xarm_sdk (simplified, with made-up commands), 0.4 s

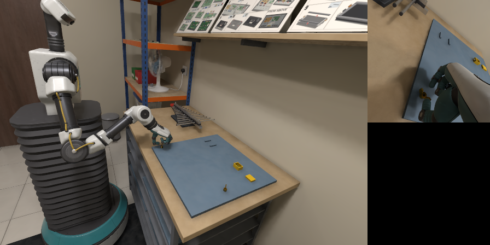R 441 -335 31, 0 0 -100, 99 -16 0, 14, tips 17 26 106, 17 67 108, 6 43 74, -10 40 66, -21 39 60. Base. Camera 154 -1070 542, 44 79 -42, 89 -45 9
arm.set_servo_cartesian([441.4, -334.6, 31.1, 179.9, 0.0, 80.5])
arm.set_gripper_position(124)
arm.move_thumb(17.1, 26.4, 106.1)
arm.move_index(17.4, 67.4, 108.3)
arm.move_middle(6.0, 43.4, 74.0)
arm.move_ring(-9.6, 40.2, 65.6)
arm.move_little(-21.4, 38.6, 59.6)
base.move(0.0, 0.0, 0.0)

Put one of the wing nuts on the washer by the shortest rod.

arm.set_servo_cartesian([441.4, -334.6, 20.1, 179.8, -0.5, 81.0])
arm.set_gripper_position(125)
arm.move_thumb(17.1, 26.4, 106.0)
arm.move_index(17.4, 67.3, 108.2)
arm.move_middle(5.7, 43.3, 73.6)
arm.move_ring(-9.5, 40.2, 65.2)
arm.move_little(-21.2, 38.6, 59.6)
base.move(0.0, 0.2, 0.0)
